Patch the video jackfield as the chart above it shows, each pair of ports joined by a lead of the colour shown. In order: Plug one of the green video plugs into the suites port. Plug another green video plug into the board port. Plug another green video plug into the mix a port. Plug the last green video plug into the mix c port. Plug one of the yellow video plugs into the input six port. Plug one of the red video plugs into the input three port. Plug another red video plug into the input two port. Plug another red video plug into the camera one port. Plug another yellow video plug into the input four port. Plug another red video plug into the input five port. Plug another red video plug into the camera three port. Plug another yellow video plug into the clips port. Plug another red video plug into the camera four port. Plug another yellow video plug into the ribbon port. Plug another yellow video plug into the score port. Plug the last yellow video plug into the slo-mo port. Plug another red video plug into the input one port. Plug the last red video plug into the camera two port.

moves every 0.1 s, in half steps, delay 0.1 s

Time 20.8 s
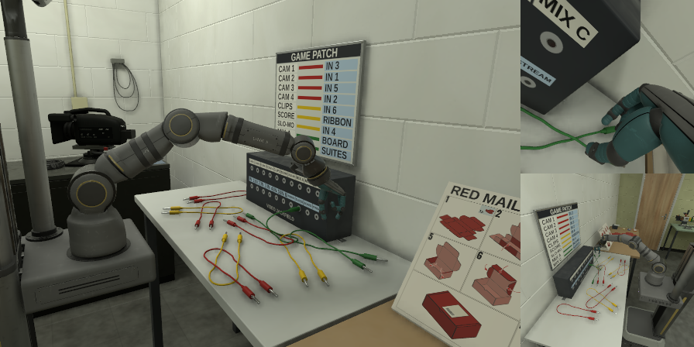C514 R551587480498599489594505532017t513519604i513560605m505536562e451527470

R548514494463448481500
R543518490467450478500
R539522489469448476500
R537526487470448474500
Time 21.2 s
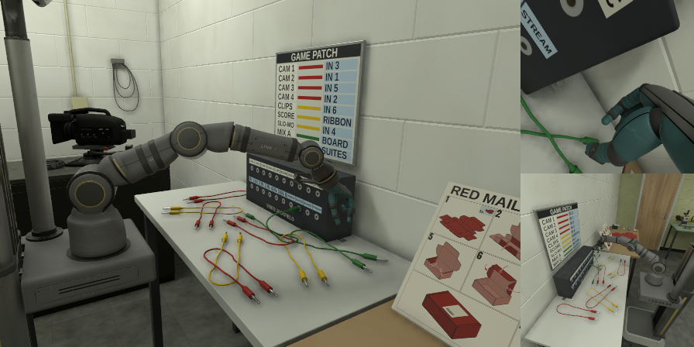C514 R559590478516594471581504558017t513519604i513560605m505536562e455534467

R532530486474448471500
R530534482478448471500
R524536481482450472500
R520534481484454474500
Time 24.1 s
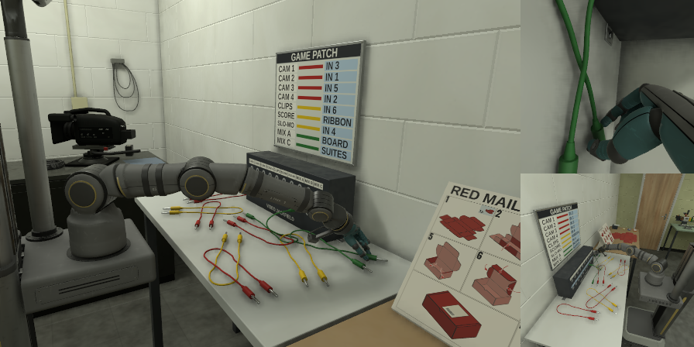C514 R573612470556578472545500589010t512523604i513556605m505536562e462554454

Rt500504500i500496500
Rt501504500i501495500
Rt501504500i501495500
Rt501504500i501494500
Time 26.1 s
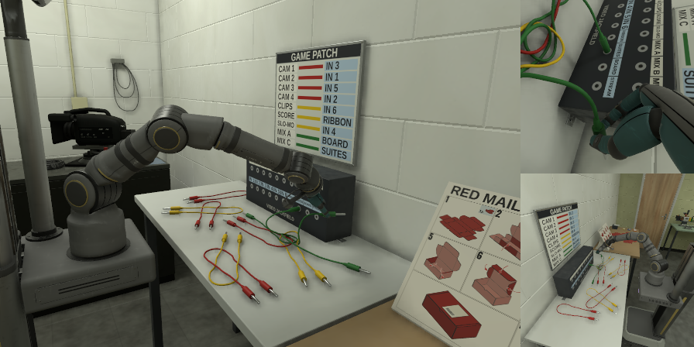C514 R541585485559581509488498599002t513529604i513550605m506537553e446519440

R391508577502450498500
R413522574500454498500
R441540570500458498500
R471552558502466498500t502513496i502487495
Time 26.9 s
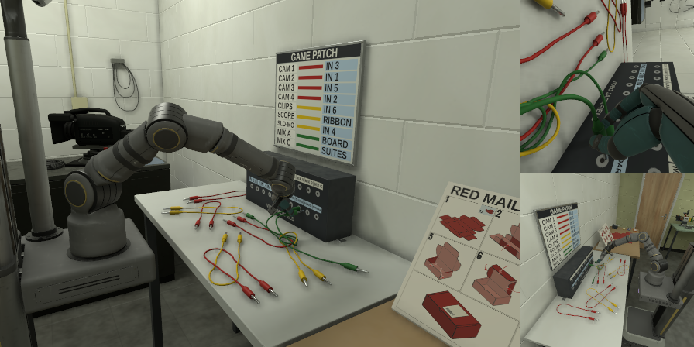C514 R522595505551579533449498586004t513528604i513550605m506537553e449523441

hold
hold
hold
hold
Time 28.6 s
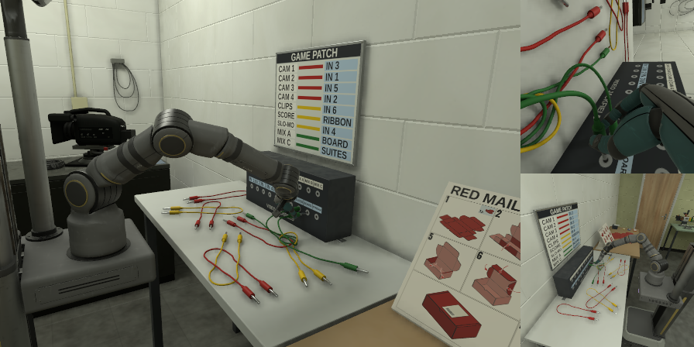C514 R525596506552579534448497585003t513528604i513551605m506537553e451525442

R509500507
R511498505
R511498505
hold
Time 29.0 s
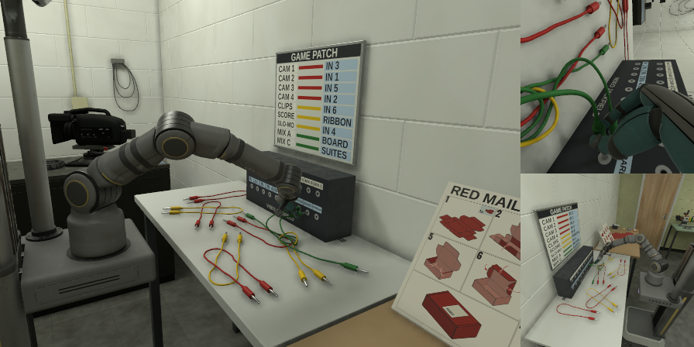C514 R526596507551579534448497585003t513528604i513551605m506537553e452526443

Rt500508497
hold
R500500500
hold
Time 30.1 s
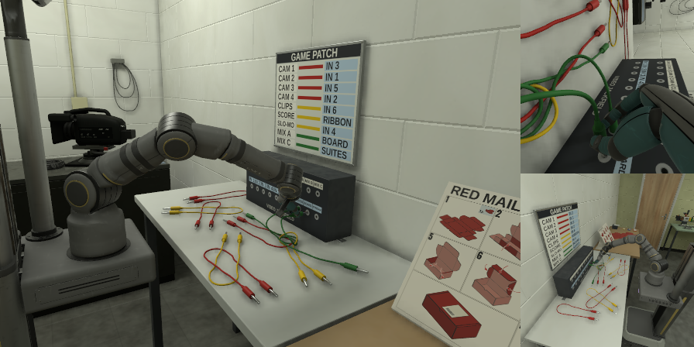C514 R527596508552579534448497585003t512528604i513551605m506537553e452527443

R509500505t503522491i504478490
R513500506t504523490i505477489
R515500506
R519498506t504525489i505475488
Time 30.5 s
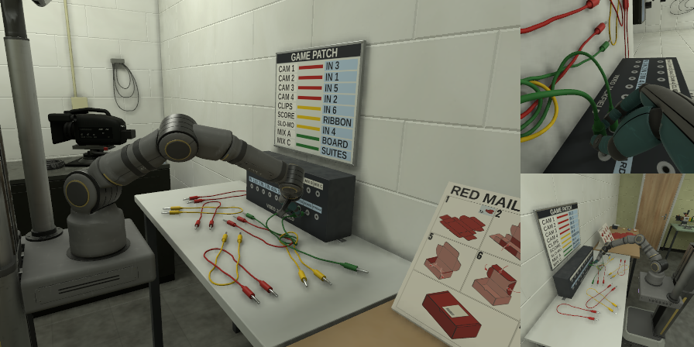C514 R528596508551579534448497585002t513529604i513550605m506537553e453528444

R523500505t504529486i506471484
R527500505500500498500t504534482i507467480
R527500505t505537477i508464475
R529500504t506540473i509460470
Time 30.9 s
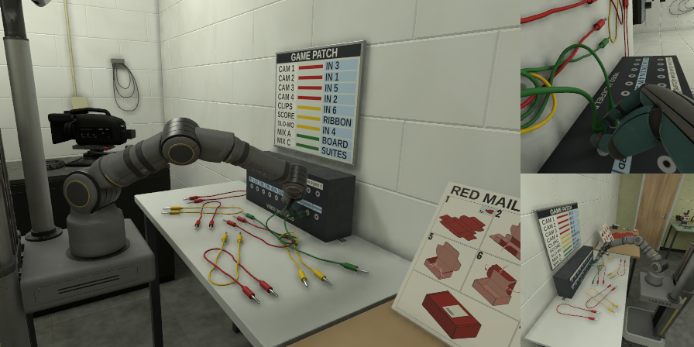C514 R530596509551579534447497585001t514530604i514550605m506537553e454530446

R531500508t506542469i510458465
R532502510t506541469
R530502512t505539470i510455464
Rt505535473i511452463
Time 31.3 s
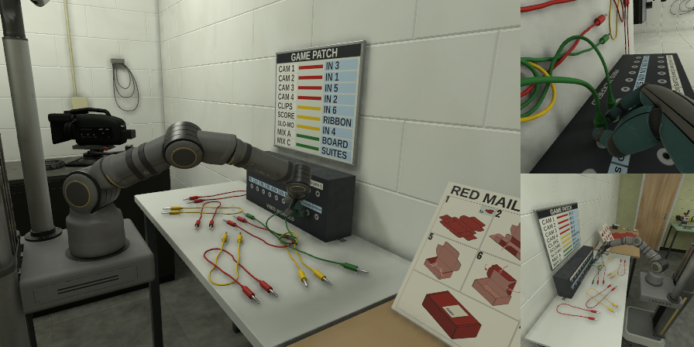C514 R533596510551579534447498585000t516537601i514557605m506537553e456533448

hold
Rt504533475
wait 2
R501498508
R493498509
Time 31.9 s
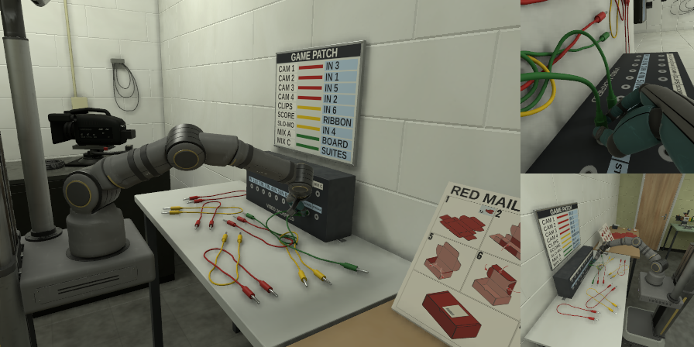C514 R534596510551579534447498585000t516537601i513556605m506537553e456533448

R489498508
Rt503528482i508459476
Rt501511495i502484495
R495498507t501501499i500502500
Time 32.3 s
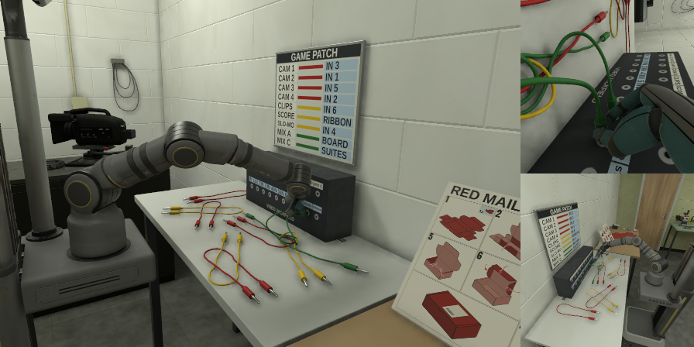C514 R533596510552579534448498585000t514534602i513554605m506537553e455532447

Rt501502499i500504500
Rt501502498i500505500
Rt501501499
Rt501496499i501505500m500500501
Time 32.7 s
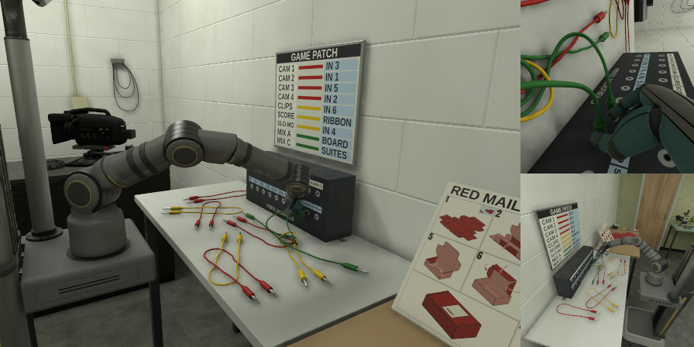C514 R532596511552578534448498585005t515530602i513558605m506537553e455531447

Rt499491501i500503500m500499505
Rt499489502i500501500m500499506
Rt498491502i499498500m500499506
R500494498500502500500t499496501m500500505
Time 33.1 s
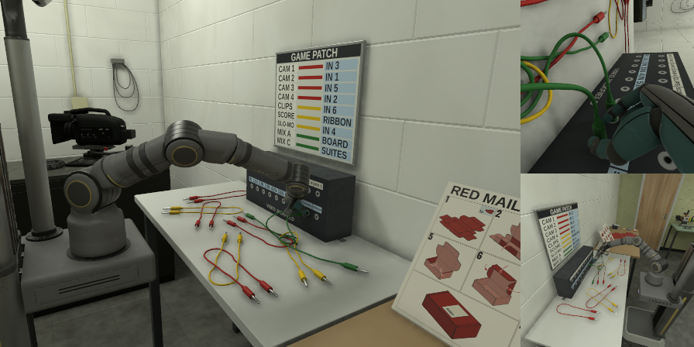C514 R532596511552578534448498585015t514521604i513561605m506536558e455531447

R493470491498510500500
R487446481498522500500
R487436463494536501500
R493444448492546501500
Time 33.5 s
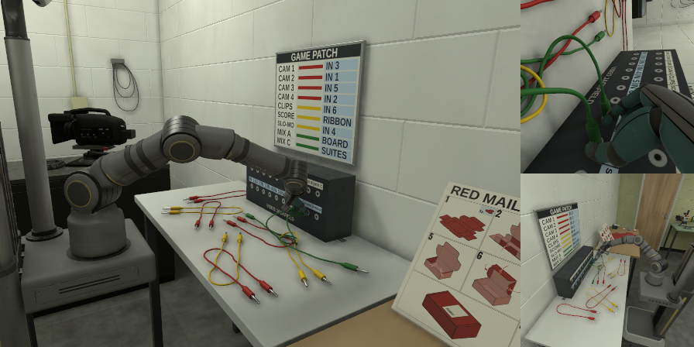C514 R531591509554579529454499589017t513519604i512560605m506536562e450524445

R503468433490554499500
R514488425490558499500
R525504416490560501500
R537508410492560503500
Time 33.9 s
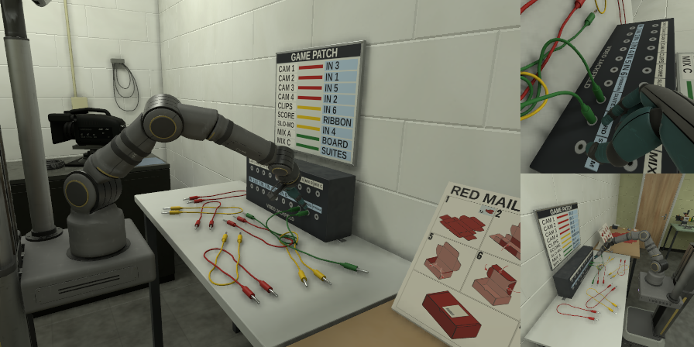C514 R532585498560580507483504599017t513519604i512559605m506536562e443514444

R548512405497560506500
R557512400503558508500
R563516399507558507500
R565522397509558507500
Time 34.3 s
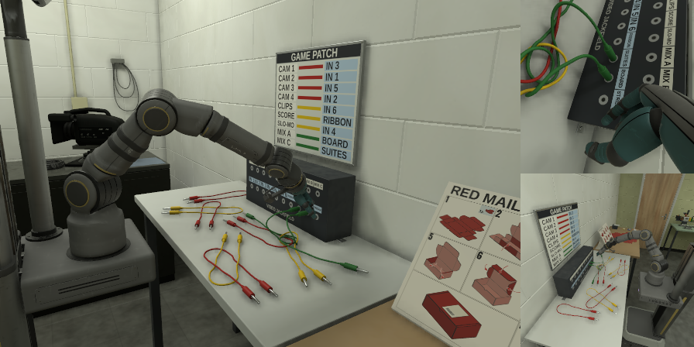C514 R540588481555582486517505598017t513519604i512559605m506536562e443514445

R560532407509556507500
R552542419509552505500
R540550434506546503500
R529554448504538501500
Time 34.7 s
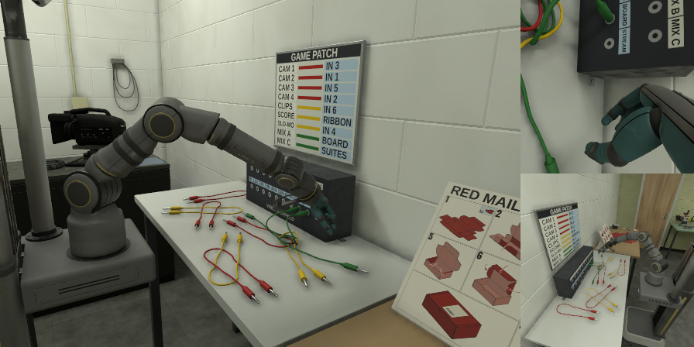C514 R549593465546585475547501588017t513519604i512559605m506536562e448520446

R518538467502524502500
hold
R503506496
hold
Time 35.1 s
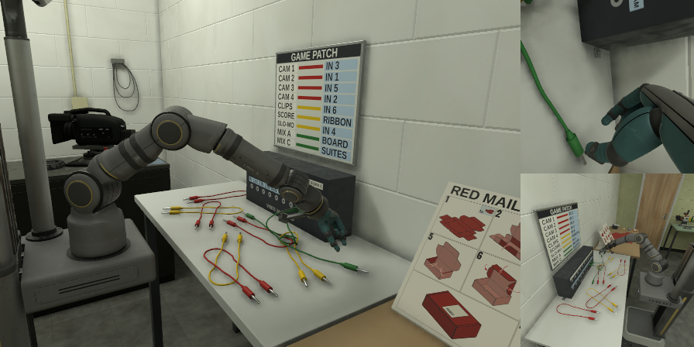C514 R552599460541586470559500581017t513519604i512559605m506536562e450522447

hold
hold
R509520493
R520540485
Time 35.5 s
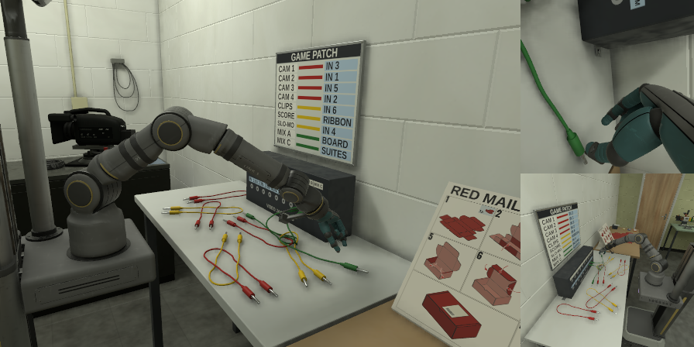C514 R552600460541586470559500581017t513519604i512559605m506536562e450523447

R524552481
R522552483t499502500i500498500
R516546486t499505500i500496500
R511538491i500496500
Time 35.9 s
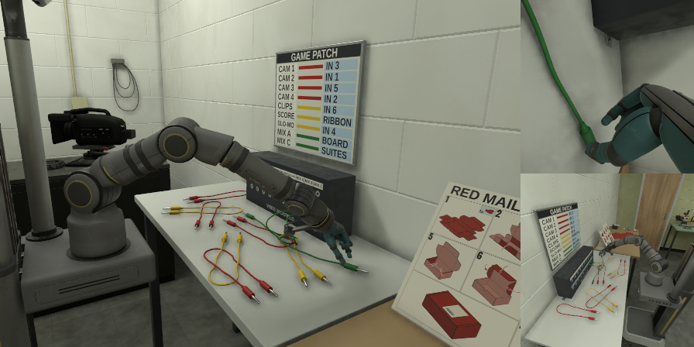C514 R556609457541586470559500581014t513520604i512558605m506536562e454530445

Rt500504500i500496500
Rt500504500i500496500
R500502500i500496500
Rt500503500i500495500
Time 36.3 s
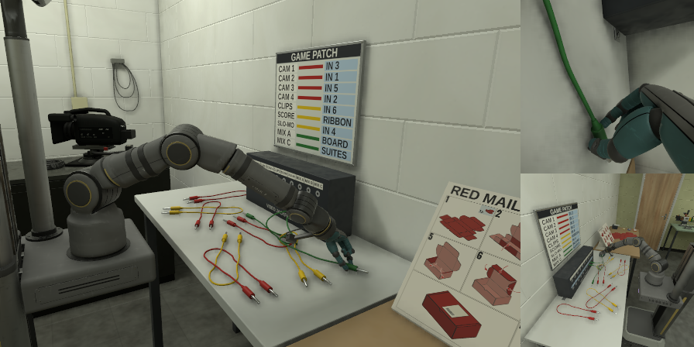C514 R557611456541586470559500581007t512525604i513554605m506536562e455533444

Rt500504500i500495500
Ri501494500
Rt501500500i501493499
Rt501504499i501493498
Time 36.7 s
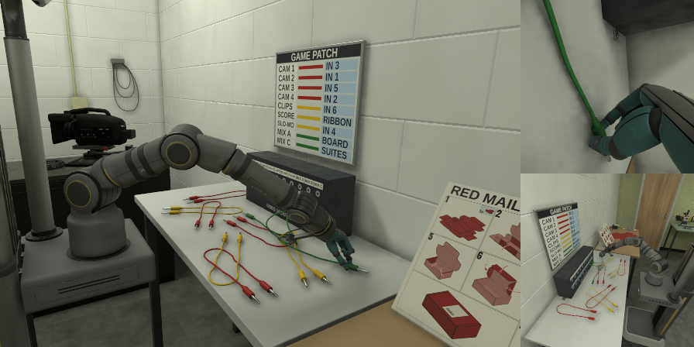C514 R557611456541586470559500581005t512527605i513552606m506536562e455532444

Rt501512496i502486495m500500498
Rt502520493i504481492m500500497
R500486498500496500500t502520492i504481491
R496458501498490502500t502520492i502480491m500500497
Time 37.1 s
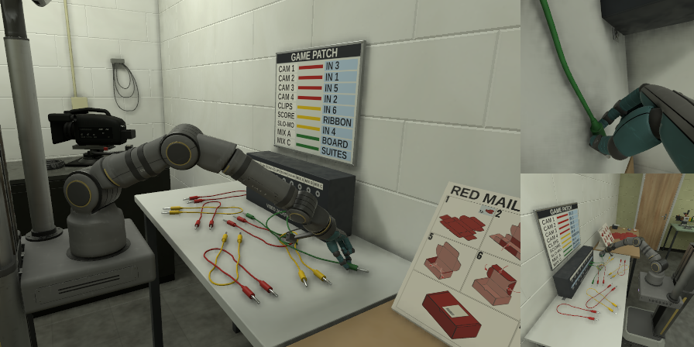C514 R557611456542586470558500581002t511528604i518549606m506536559e455532444

R493424507496480503500t504520492m500500497e481462511
R484390516496472503500t504514495i502487495
R474376530494464503500t503509498i501492498m500500497
R461374541493458505500
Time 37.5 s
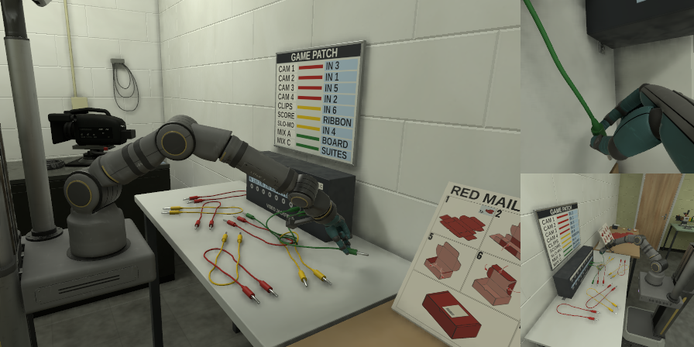C514 R555596459544586475546502589003t513528604i513550605m506537556e451525445

R449382555491452505500t502512496i502489496m500500498
R438394567489450506500t502514495i503486495m500500498
R430410578488448504500t502515495i503484494m500501498
R423422587488446502500t502517494i503483493
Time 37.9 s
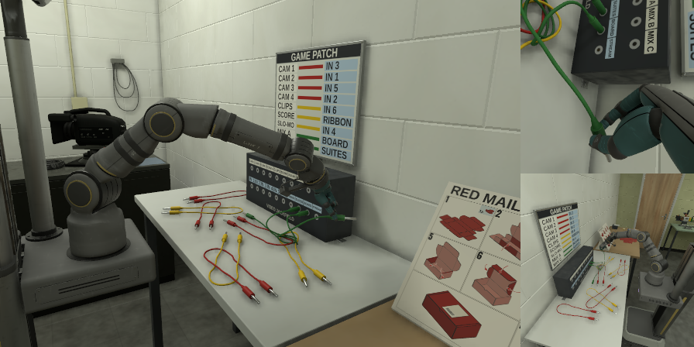C514 R546577469549586482520509598003t513528604i514550606m506537554e444515447

R417436594490446501500t502519493i502481492
R414446598492446503500t502520492i502480491
R411460602494446503500
R409474607496448503500t504519492
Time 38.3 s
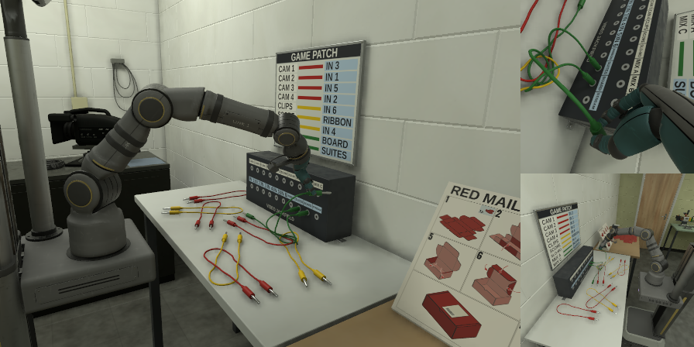C514 R532567485552585493489514598002t512529604i515550606m506538553e437509450

R412490610498450502500
R420504609501450504500
R437522603501454504500t504514495i501486494
R458540592501460504500t503508498i500491497
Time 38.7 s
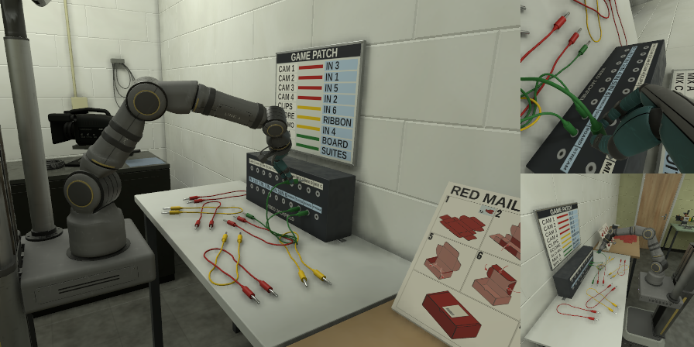C514 R518567504551586508462515591003t513528604i514550606m506538553e434506453

R481550573500470502500
R503552554500478502500
R512544531t501510497
R510528515500494500500
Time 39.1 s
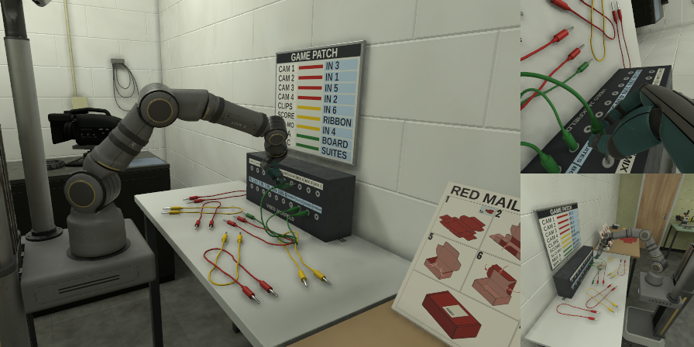C514 R516576515548586515448514584004t514528604i513550606m506538553e440511456

R505512505
hold
hold
hold
R504498499500492500500
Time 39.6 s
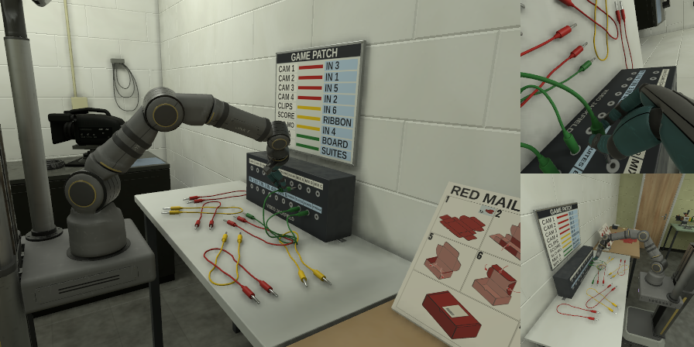C514 R517577515548586515448514584004t514528604i513550606m506538553e441512456

R506496501500488502500
R508496503500488502500
R509498505
R509500505
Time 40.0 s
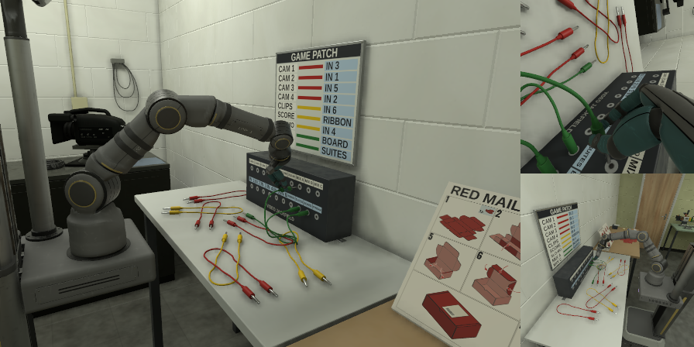C514 R518577516547587518443514581004t514528604i513550606m506538553e444515457

R511500505
R511498505
R511498505t500510497
R509500507
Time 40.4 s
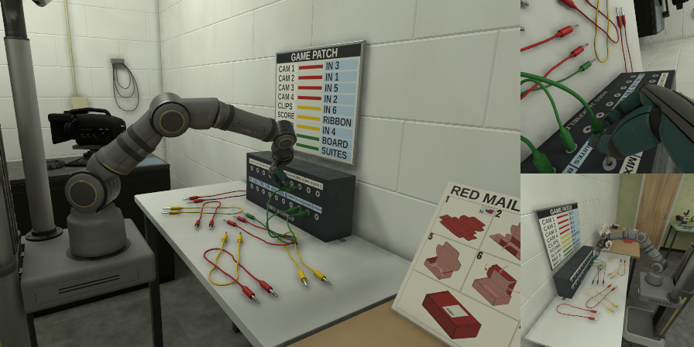C514 R519577517546587518442514581004t514528604i513550606m506538553e445516457

R509500507
R507500505
hold
R502498500
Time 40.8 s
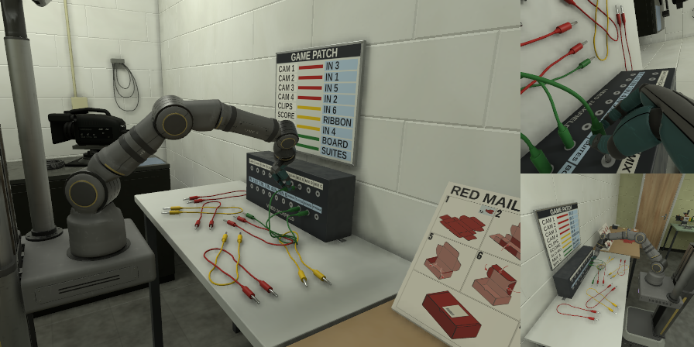C514 R521577518546587518442514581003t514528604i513550606m506538553e446517458

hold
hold
R504500501t501516494i503484494
R508500503t502523490i504477489m500500501
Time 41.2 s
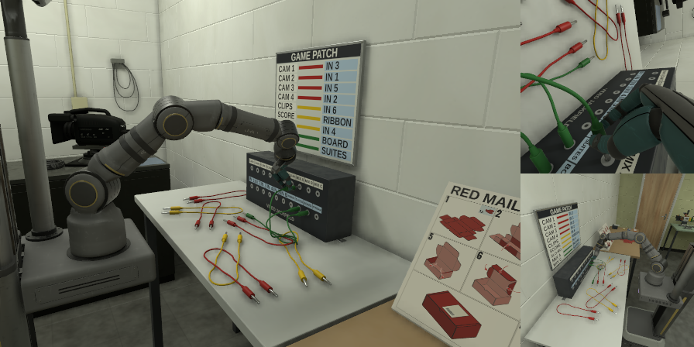C514 R521577518546587518442514581003t514528604i513550606m506538553e446518458

R513500504t502524490i504476489
R515498506t502524490m499500500
R517498506m500500499
R523498503t503528486i506472485
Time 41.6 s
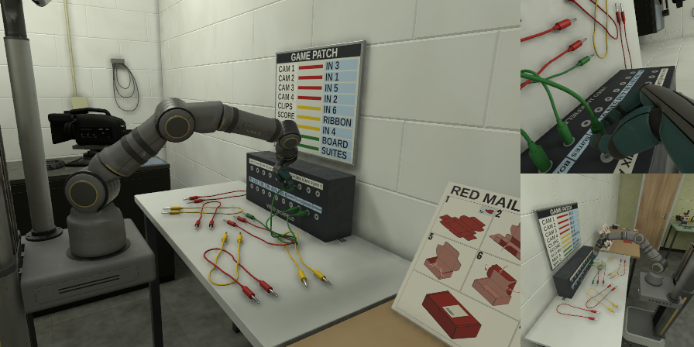C514 R523577518546587518442514581002t514529604i513550605m505538553e448520459

R525498503t503532482i507467480
R527498503t504536478i508463476
R529498504t505538475i510460471
R531500508t504541471i510457465
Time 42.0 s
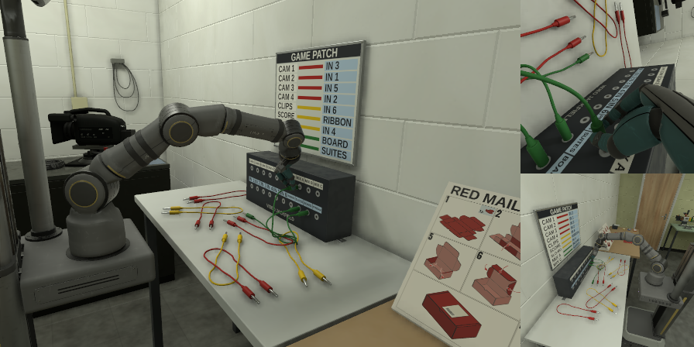C514 R525576519545587518442513580001t516531603i514551606m506538553e450523461

R532500510t504541469i511455462
R527500509t503538470
Rt504536472i512451460
Rt503534474i512449460
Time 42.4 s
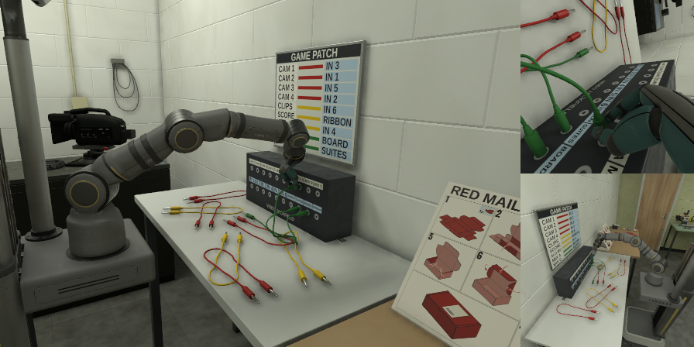C514 R528577520545587518442514580000t517537601i513557606m506538553e452527463

R511498505
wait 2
Rt503532475
R505498505
R495500509
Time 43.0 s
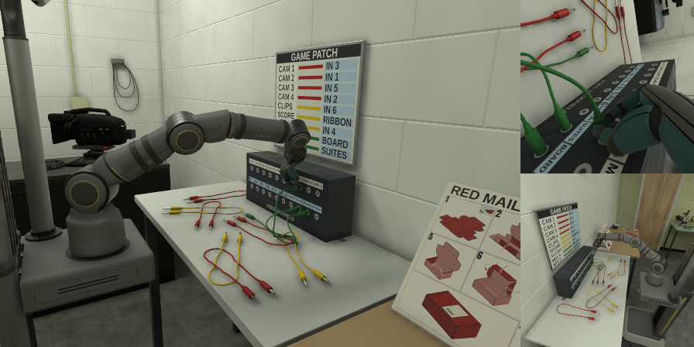C514 R528577520546587518442514580000t518537601i513557606m506538553e452527463

R491500509
R489500509
R491500507t501519490i505469487
Rt501501500i500501501
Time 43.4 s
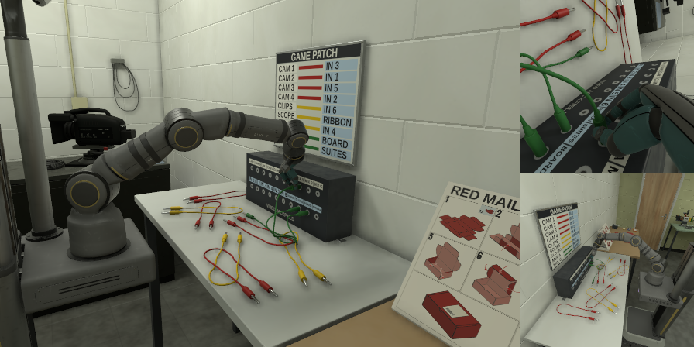C514 R527577520546587518442514580000t516534602i513554605m506538553e451524462

Rt501502499i500503500
R499500504t501503498i500505500
Rt501502498i501504500
Ri501504500
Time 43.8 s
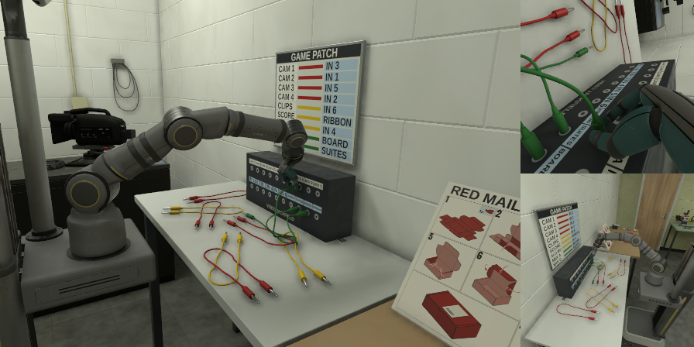C514 R527577521547587518443514581005t517530603i513558606m506538553e451524462

Rt498492500i500505500m500499504
Rt496489501i499502499m500499506
R496494501t495488502i499499500m500499507
R489472493t497494502m499500505
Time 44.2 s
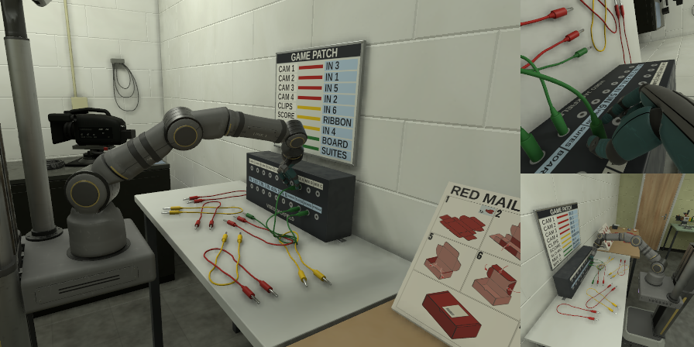C514 R526577521546587518442514581015t514521604i513561605m506536558e451524462

R478446485t499498501m499500504
R460426475
R449418466
R443424465
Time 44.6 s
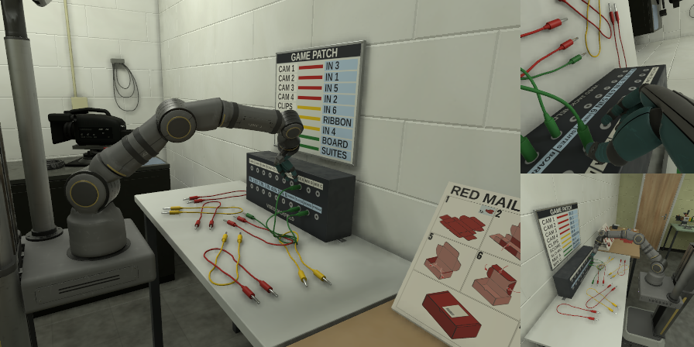C514 R521566518547587518443514581017t513519605i513560606m505536562e445516459

R445436465
R460460475
R478480487
hold
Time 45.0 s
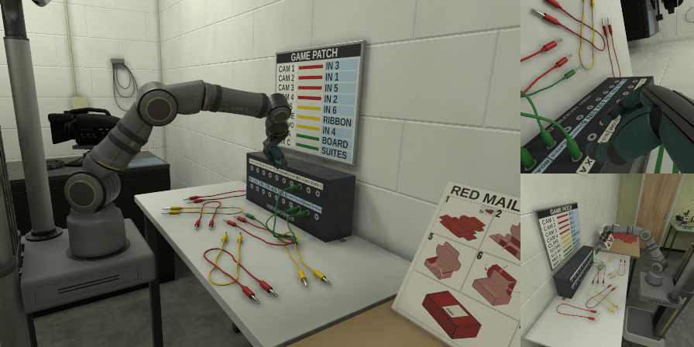C514 R514558513547586518443514581017t513519604i513560606m505536562e437509456

hold
hold
B500501500
B500510500
B500524500
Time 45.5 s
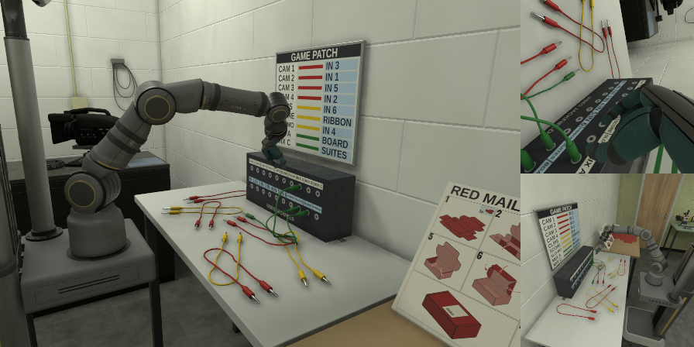C514 R514558514546587518442514581017t513519604i513560606m505536562e436509457

B500537500
B501540500
B501533500
B500517501
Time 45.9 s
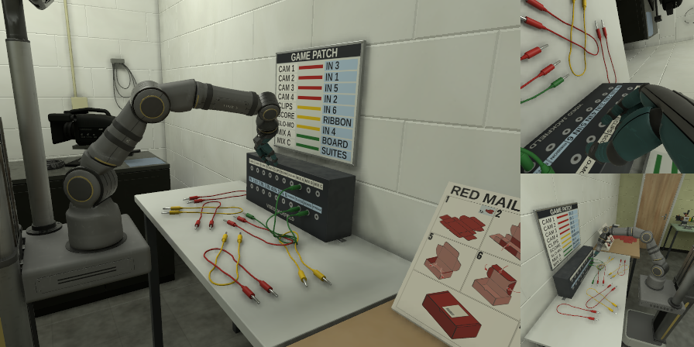C514 R505558527547587518442514581017t513519604i513560606m505536562e429509470

R505500493500500500500
hold
hold
hold
